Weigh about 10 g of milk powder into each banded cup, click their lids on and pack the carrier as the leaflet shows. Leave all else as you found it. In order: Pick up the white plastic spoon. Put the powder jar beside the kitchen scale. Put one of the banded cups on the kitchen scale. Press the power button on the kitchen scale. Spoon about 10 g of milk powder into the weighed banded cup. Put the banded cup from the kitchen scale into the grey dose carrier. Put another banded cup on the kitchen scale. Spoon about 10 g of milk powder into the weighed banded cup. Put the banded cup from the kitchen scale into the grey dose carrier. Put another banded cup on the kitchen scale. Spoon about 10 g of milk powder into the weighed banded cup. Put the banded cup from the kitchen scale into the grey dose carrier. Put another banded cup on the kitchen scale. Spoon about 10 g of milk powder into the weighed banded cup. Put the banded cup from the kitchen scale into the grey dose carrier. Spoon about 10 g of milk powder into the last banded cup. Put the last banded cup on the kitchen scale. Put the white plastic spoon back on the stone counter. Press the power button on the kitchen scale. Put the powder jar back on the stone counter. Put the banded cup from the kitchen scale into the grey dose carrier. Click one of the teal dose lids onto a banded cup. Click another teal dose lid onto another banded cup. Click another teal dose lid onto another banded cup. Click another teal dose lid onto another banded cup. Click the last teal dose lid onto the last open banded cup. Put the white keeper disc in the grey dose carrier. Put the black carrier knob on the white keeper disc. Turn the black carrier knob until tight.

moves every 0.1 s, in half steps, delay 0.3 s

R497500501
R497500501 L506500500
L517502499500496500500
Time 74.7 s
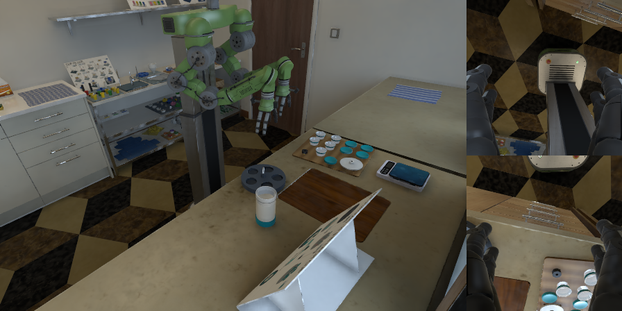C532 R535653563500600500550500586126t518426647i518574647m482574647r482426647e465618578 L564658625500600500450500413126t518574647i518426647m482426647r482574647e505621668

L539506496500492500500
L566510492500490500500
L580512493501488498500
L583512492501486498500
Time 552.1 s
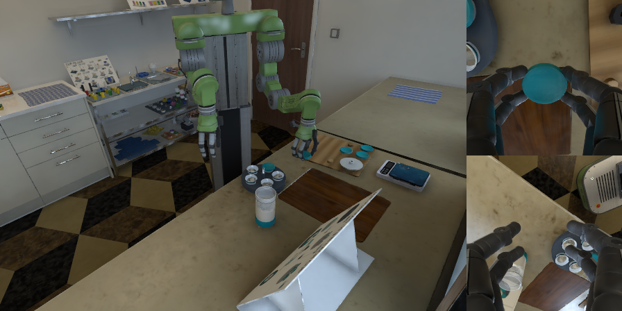C532 R472629472500600501516499599057t518463646i518536647m482536647r482464647e457594542 L566663507500600501587499550041t519529646i518471646m482471646r482530646e549623577

L417488445499558502500
L437490460497544501500
L462492475497528501500
L482496490497514501500
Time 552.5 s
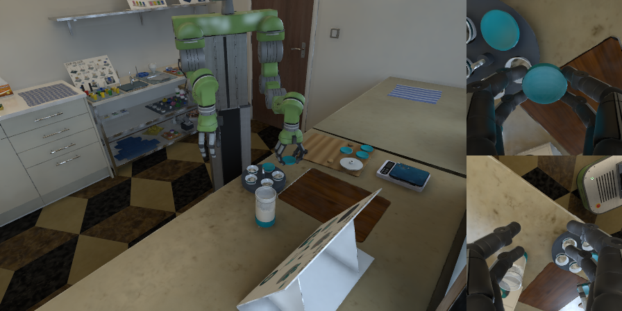C532 R472629472500600501516499599057t518463646i518536647m482536647r482464647e457594542 L546660493500600501600500505041t519529646i518471646m482471646r482530646e543617566

hold
hold
hold
hold
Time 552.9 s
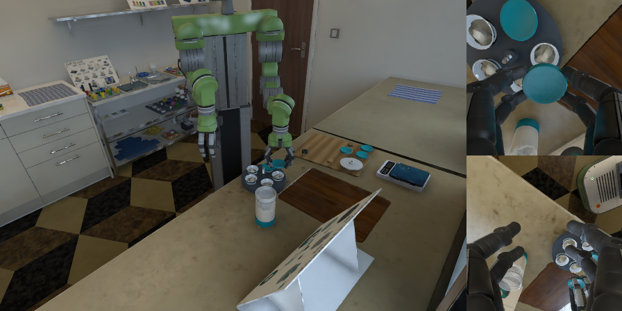C532 R472629472500600501516499599057t518463646i518536647m482536647r482464647e457594542 L539659488500600500599500486041t519529646i518471646m482471646r482530646e541616563

hold
L502498501
L503498503
hold
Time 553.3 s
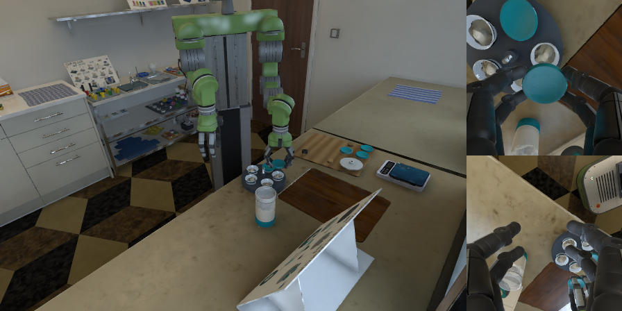C532 R472629472500600501516499599057t518463646i518536647m482536647r482464647e457594542 L539659488500600500599500486041t519529646i518471646m482471646r482530646e541616563

Lt499491498i501514496m501515496r501485496
L501498503
Li501514497m501515496r501485497
L501506504t500483495i501524492m501526491r501475492
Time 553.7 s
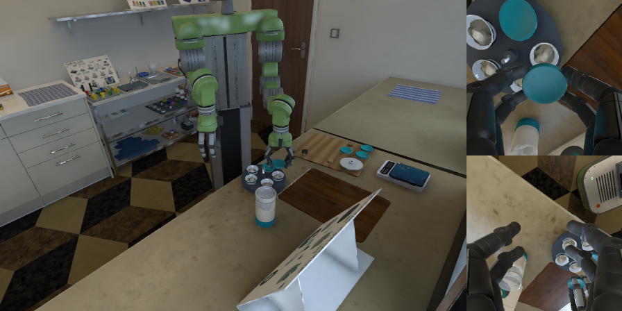C532 R472629472500600501516499599057t518463646i518536647m482536647r482464647e457594542 L539659488500600500599500486042t519529646i518472646m482471646r482530646e541616563

L501520509t500474490i501536484m501538483r501463484
L501538515t500473490i501537484m501538483r501462484
L501558522t499474490i501536484m501537484r501462484
L501560522i501536484m501537484r501462484
L501544517i501536484m501537484r501462484
